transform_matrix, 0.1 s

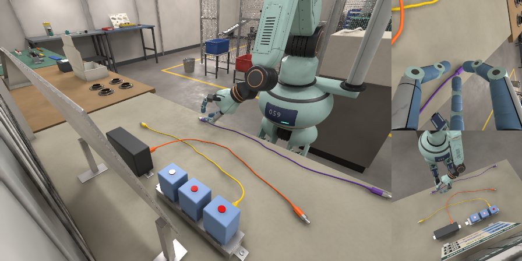R 406 -153 64, 14 -73 -67, -79 -49 36, 24, tips 0 -20 147, 17 10 146, -17 10 147. Base. Camera 914 287 432, -59 -59 -55, -69 72 -4
matrix: 0.595 -0.792 0.138 0.406 -0.484 -0.490 -0.725 -0.153 0.642 0.364 -0.674 0.064; gripper: 0.024; thumb: 0.000 -0.020 0.147; index: 0.017 0.010 0.146; middle: -0.017 0.010 0.147
base: 0.000 0.000 0.000

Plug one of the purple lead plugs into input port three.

matrix: 0.523 -0.851 0.047 0.382 -0.480 -0.340 -0.809 -0.153 0.704 0.401 -0.587 0.049; thumb: 0.000 -0.020 0.146; middle: -0.017 0.010 0.146
